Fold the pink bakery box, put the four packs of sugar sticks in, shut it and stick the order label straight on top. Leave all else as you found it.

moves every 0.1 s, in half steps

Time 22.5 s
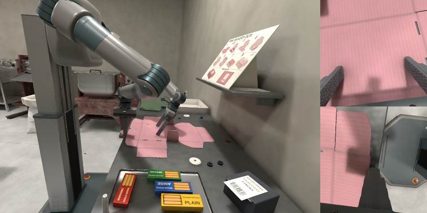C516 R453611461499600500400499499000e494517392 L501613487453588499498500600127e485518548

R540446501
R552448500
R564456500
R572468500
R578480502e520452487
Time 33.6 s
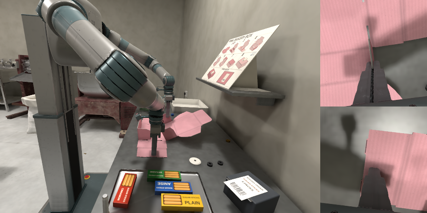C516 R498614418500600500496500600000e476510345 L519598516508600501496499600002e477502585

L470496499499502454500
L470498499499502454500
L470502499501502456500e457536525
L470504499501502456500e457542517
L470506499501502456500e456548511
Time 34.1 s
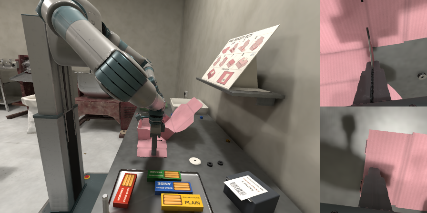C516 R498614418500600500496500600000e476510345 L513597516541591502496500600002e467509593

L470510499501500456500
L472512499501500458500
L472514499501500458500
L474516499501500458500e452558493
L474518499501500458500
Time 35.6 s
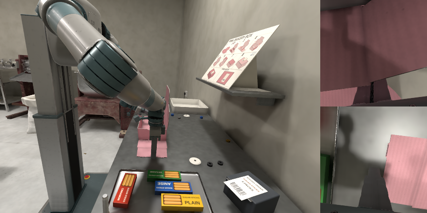C516 R498612407500600500496500600000e471506337 L502602515589545503496500600002e445534589

hold
R498514506500502500500
R498526510
R498524512
R500510510
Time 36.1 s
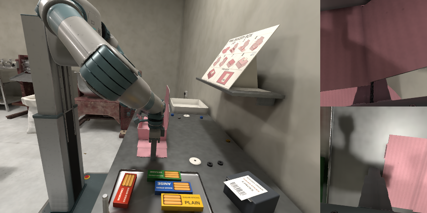C516 R498615408500600500497500600000e471508339 L502602515589545503496500600002e445534589

R500502514500500498500e510502510
R499500522
R499490520
R500478510 L502512500500502506500
R500466508
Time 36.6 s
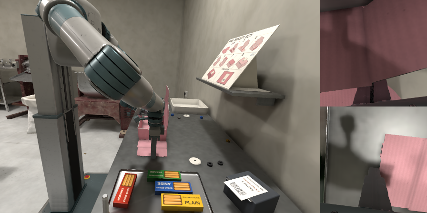C516 R498613411500600499497501600000e473508340 L502602515589545504496500600002e445534589

R500458508
R500454512
R500452516
R499452522
R499454526504500500500
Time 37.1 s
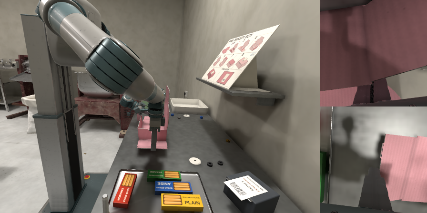C516 R497604413500600499497501600000e474504339 L502602515589545504496500600002e445534589

R499458534510500500500
R499462540518500501500e500484492
R499474550526500501500e492490488
R498490556530500501500e486502488
R498510558534500499500e480514489
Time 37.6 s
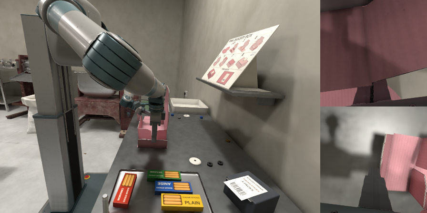C516 R497597423499599515497485599000e473502337 L502602515589545504496500600002e445534589

R498526554534502499500 L500510500
R499544542524500501500
R497556528508500500500
R498562516488500500500
R498560506470500499500
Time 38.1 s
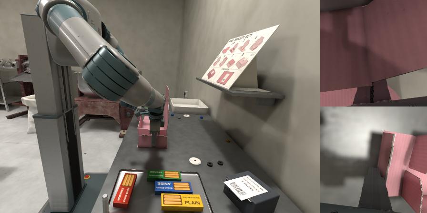C516 R497607429499597525498475597000e471509339 L502602515589545504496500600002e445534589

R498552502460500499500
R500538500458500497500
R500520506470500497500
R500506512
R498492512496500500500
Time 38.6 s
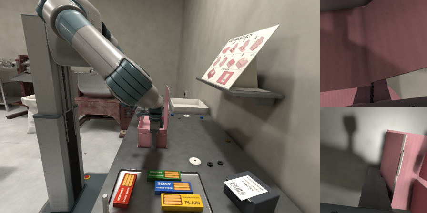C516 R497615431500600501497499600000e479515354 L502602515589545503496500600002e445534589

R498484510504500500500
R500472510514500500500
R500466512526500501500e483476455
R500462516536500501500
R499462522542500501500
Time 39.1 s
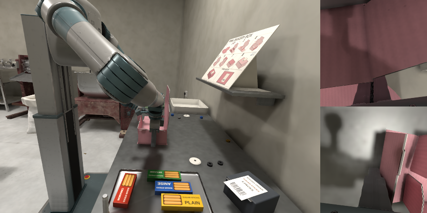C516 R497610432499599514498486599000e476512347 L503602515588546504496500600002e445534589

R499462528544500499500
R499464534544500499500
R499470538546500499500
R499474540546500501500
R499480536544500501500
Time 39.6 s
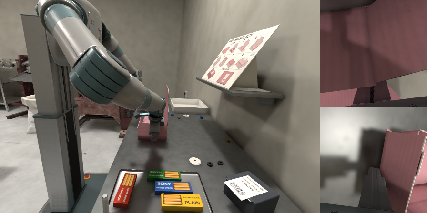C516 R496603439498587549498451587000e467509336 L503602516589545504495500600002e445534589

R499482532542500501500
R499486526540500501500
R499488522536500499500
R502492514524500499500e484508494
hold
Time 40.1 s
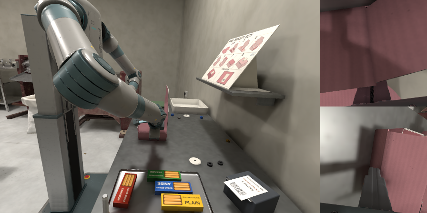C516 R496600444498572569498430572000e461511332 L503602516589545504495500600002e445534589

hold
hold
hold
R498498500502502500540
R498498500502500500540
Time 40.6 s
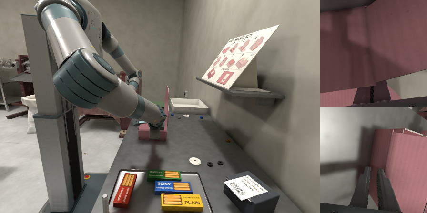C516 R497600444498571571498429571029e461511332 L503602516589545504496501600002e445534589

R498498500500500500534
hold
hold
hold
R498490510502502500500
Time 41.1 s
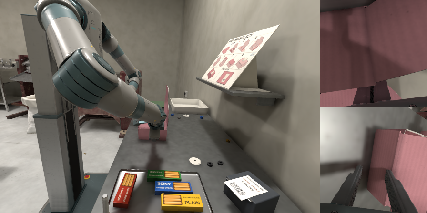C516 R497600444498571570498430571048e461511332 L503602516589545503496501600002e445534589

R497476522504502500500
R495466534508502496500
R495462542512502490500
R495468544512500486500
R495478544511500482500
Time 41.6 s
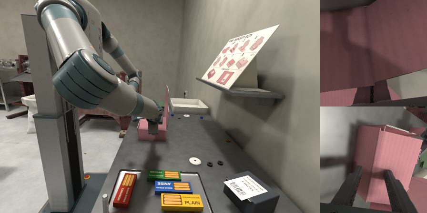C516 R496594450502566575496425566048e461512332 L503602515589545504496500600002e445534589

R493488542505500480500
R493496536495500480500e486534514
R493502528483502479500e475550517
R495512520473506477500
R498518514465508477500
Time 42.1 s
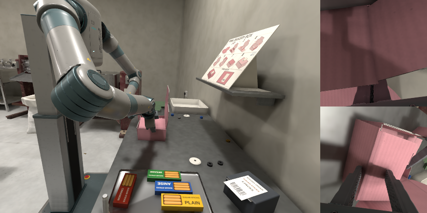C516 R495594457515572568484434573049e457520335 L503602515589546504496500600002e445534589

R500524510461512477500
R502528508461512477500
R502530506461514477500
R502530504461514477500
R502530502463516477500
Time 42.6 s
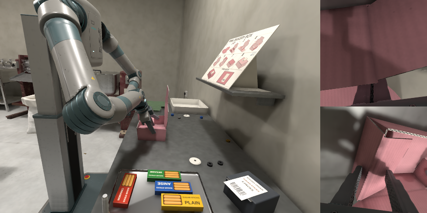C516 R495598459533583545482459589049e454534347 L503602515589546503496500600002e445534589

R502532498463516479500
R502534496467518479500
R502534492467518479500e492548570
R502538488469518479500e492544568
R502538484468518483500e492538566
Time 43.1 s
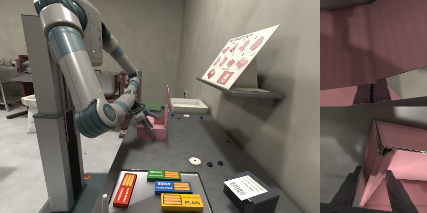C516 R496606458553583515492488599048e452546363 L503602516589546503496500600002e446534589

R502536484472516485500e488532556
R500528486480512489500e489524544
R498518490488508494500e493514524
hold
hold
